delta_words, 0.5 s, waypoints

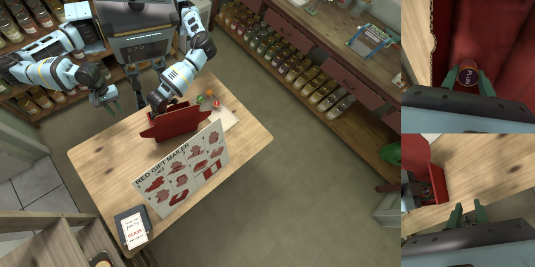R -305 803 445, 28 93 -24, -89 16 -43, 28. L -110 911 457, 0 100 1, 38 0 -92, 43. Base. Camera 950, 9 91 40, 99 -10 0

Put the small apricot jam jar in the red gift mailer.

R right 0 L up 8 open 15
